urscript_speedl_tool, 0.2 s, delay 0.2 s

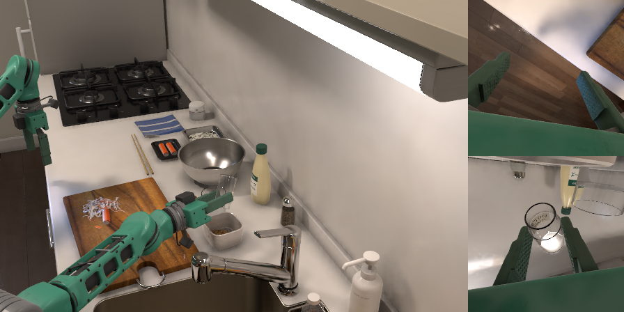R -25 719 1109, 76 0 65, -61 33 72, 43. L -564 723 1339, 0 100 0, 65 0 -76, 104. Base. Camera 846, 0 48 88, 100 0 0

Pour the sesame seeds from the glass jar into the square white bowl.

speedl(in_tool([0.000, -0.008, 0.002, -0.01, 0.04, 0.28]), a=5) # right
rq_move(175) # right
speedl(in_tool([0.000, 0.000, 0.000, 0.00, 0.00, 0.00]), a=5) # left
rq_move(0) # left
set_base([0.000, 0.000, 0.00])
